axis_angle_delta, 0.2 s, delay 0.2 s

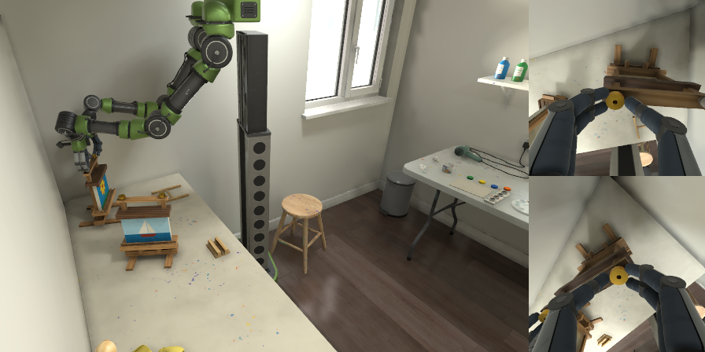R 662 -58 304, 0 0 -100, -51 -86 0, 21, tips 0 -19 145, 12 20 147, -12 19 147. L 670 85 304, 0 1 -100, -7 -100 -1, 22, tips 0 20 145, 12 -19 146, -12 -19 147. Base. Camera 284 1533 955, -26 -84 -47, -96 28 1

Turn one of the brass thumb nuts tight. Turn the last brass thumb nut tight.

right position: -0.3 -0.1 0.0; rotation: 0.00 -0.01 1.00 56.4; gripper: 2.3; thumb: 0.0 -0.1 0.0; index: 0.0 0.0 0.0; middle: 0.0 0.1 0.0
left position: 0.2 0.1 -0.1; rotation: -0.01 -0.01 1.00 57.2; gripper: 2.3; thumb: 0.0 0.1 0.0; index: 0.0 -0.1 0.0; middle: 0.0 0.0 0.0
base: 0.0 0.0 0.0
